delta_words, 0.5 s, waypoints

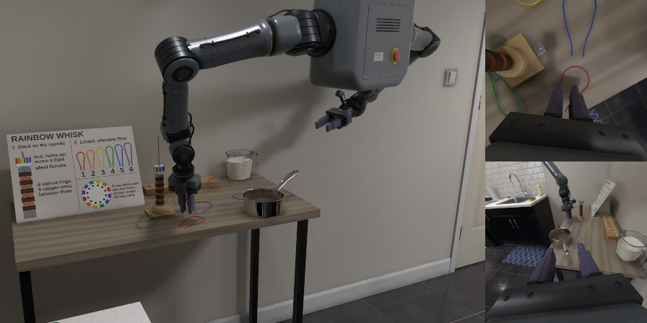R 325 361 1877, -73 29 -63, -67 -7 74, 43. L -172 569 1490, 5 98 21, 97 1 -25, 16. Base. Camera 617, 0 26 96, 100 -2 0

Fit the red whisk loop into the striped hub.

R right 0 L right 17 up 6 away 5 tipnear 30 cw 12 tipleft 11 open 63 B500500500
